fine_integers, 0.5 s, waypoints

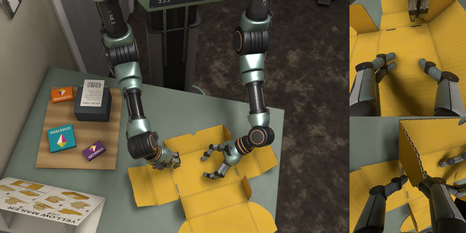R 432 -120 42, 0 36 -93, 0 93 36, 3, tips 0 -9 144, 12 10 146, -12 13 148. L 457 9 22, 6 -74 -67, -99 4 -13, 48, tips 0 32 145, 12 -33 146, -12 -32 147. Base. Camera 843 -203 1278, -43 10 -90, 20 98 1
43157,-11953,4200,39,30847,5757,302,0,-851,14362,1151,1002,14605,-1152,1319,14754,45727,887,2215,16713,-18424,8801,4755,0,3207,14512,1152,-3291,14632,-1152,-3225,14673,0,0,0

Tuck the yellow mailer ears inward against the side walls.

43068,-11948,6067,49,30799,5734,2018,0,-1859,14537,1152,1776,14617,-1151,1731,14642,44700,974,1115,16726,-18560,8667,6921,0,5378,14674,1151,-3289,14634,-1152,-3222,14675,-52,36,-5
